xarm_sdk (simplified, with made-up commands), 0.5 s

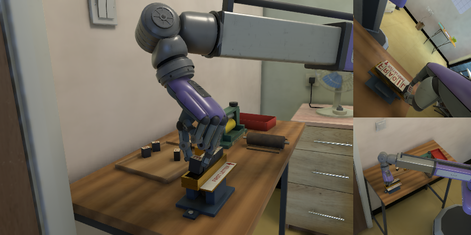R 734 55 101, 21 -4 -98, -64 74 -18, 1, tips 17 32 122, 16 63 122, 7 32 70, -8 29 64, -17 31 56. Base. Camera 915 475 285, -32 -92 -24, -94 34 -4
arm.set_servo_cartesian([734.4, 55.1, 101.3, -169.8, 7.6, -137.8])
arm.set_gripper_position(8)
arm.move_thumb(16.7, 31.6, 121.8)
arm.move_index(16.2, 63.0, 122.3)
arm.move_middle(6.9, 32.1, 70.4)
arm.move_ring(-7.8, 29.1, 63.6)
arm.move_little(-17.2, 31.2, 55.9)
base.move(0.0, 0.0, 0.0)

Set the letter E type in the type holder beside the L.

arm.set_servo_cartesian([734.1, 54.7, 94.5, -173.8, 7.9, -138.3])
arm.set_gripper_position(0)
arm.move_thumb(18.3, 44.5, 117.7)
arm.move_index(17.8, 51.0, 119.4)
arm.move_middle(6.9, 32.0, 70.3)
arm.move_ring(-8.2, 28.9, 63.0)
arm.move_little(-16.5, 30.7, 57.2)
base.move(0.0, -0.2, 0.0)
